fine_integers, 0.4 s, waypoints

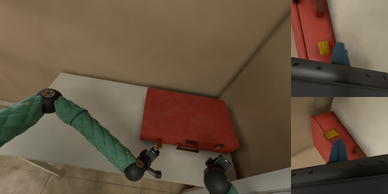R 655 -667 140, 65 -37 -66, -58 32 -75, 0. L 628 -384 47, 69 -42 -59, -50 31 -81, 0. Base. Camera 357 -304 799, 64 10 -76, 30 -95 12
65549,-66743,14050,-12839,21875,-9907,0,62773,-38376,4740,-12033,21456,-10898,0,0,0,0

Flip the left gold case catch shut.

65442,-65915,14843,-12867,21942,-9790,474,64001,-38800,4306,-12020,21460,-10916,148,2,0,2
